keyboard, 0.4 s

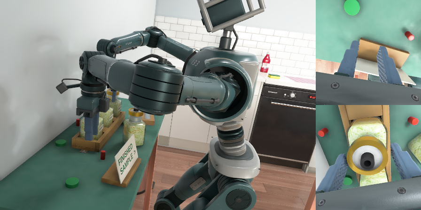R -188 331 1034, 0 100 1, 100 0 -5, 69. L -157 334 690, 0 100 0, 14 0 99, 30. Base. Camera 485, 4 31 95, 99 -11 0

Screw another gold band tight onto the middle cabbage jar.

R> f1 q46
